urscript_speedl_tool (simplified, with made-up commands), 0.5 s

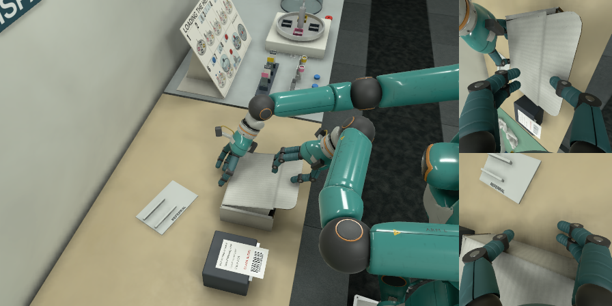R -21 882 705, -46 84 -29, -1 32 95, 70, tips 0 -44 146, 12 43 147, -12 43 146. L 152 791 634, -57 81 15, 78 59 -20, 47, tips 0 32 146, 12 -32 147, -12 -32 147. Base. Camera 925, 0 75 66, 100 0 0

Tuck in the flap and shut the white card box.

right: speedl(in_tool([0.000, 0.000, 0.000, 0.00, 0.00, 0.00]), a=5)
right: rq_move(114)
right: set_thumb([0.000, 0.000, 0.000])
right: set_index([0.000, 0.000, 0.000])
right: set_middle([0.000, 0.000, 0.000])
left: speedl(in_tool([-0.001, 0.068, 0.068, 0.13, 0.01, 0.00]), a=5)
left: rq_move(152)
left: set_thumb([0.000, 0.004, -0.001])
left: set_index([0.000, 0.000, 0.000])
left: set_middle([0.000, 0.000, 0.000])
set_base([0.000, 0.000, 0.000])
